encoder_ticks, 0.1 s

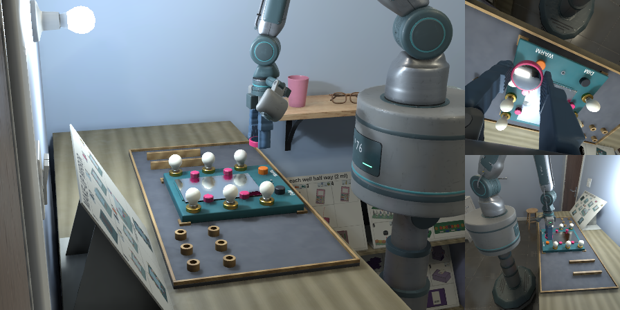R joints 19 36 132 6 12 -28, 397 -121 121, 0 2 -100, -6 100 2, 51. Torso joints 356. Base. Camera 948 1399 663, -28 -90 -34, -96 29 1
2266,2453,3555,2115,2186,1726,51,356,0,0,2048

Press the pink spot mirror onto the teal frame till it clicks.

2192,2455,3586,2149,2161,1589,44,356,0,0,2048
